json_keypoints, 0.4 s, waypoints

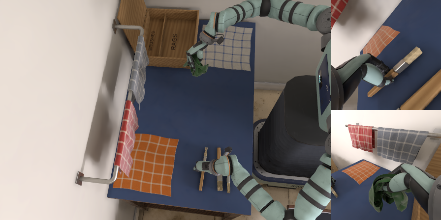R 573 -84 249, -11 63 -77, 99 17 0, 0, tips 13 31 106, 19 42 106, 3 39 105. L 511 283 17, 0 0 -100, -100 0 0, 9, tips 12 -26 105, 18 -46 106, 3 -48 105. Base. Camera 519 560 1364, 13 -37 -92, -99 -12 -9
{"right": {"points": [587.0, -159.9, 340.7, 563.6, -85.6, 248.9, 583.3, -82.2, 248.8], "thumb": [13.2, 31.2, 106.0], "index": [19.1, 42.3, 105.6], "middle": [3.3, 38.8, 104.8]}, "left": {"points": [511.6, 283.0, 137.1, 497.1, 282.9, 17.1, 525.8, 282.8, 17.1], "thumb": [12.4, -26.0, 104.6], "index": [18.2, -46.4, 105.7], "middle": [3.4, -48.2, 105.0]}, "base": [0.0, 0.0, 0.000]}

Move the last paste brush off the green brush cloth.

{"right": {"points": [587.0, -160.1, 340.6, 563.6, -85.7, 248.8, 583.3, -82.3, 248.8], "thumb": [17.6, 70.5, 83.0], "index": [14.0, 17.2, 90.5], "middle": [4.7, 27.2, 98.0]}, "left": {"points": [511.6, 282.3, 136.4, 493.6, 282.3, 16.4, 529.3, 282.1, 16.4], "thumb": [12.2, -21.7, 104.8], "index": [18.1, -50.1, 105.9], "middle": [3.3, -51.9, 105.2]}, "base": [0.0, 0.1, 0.000]}
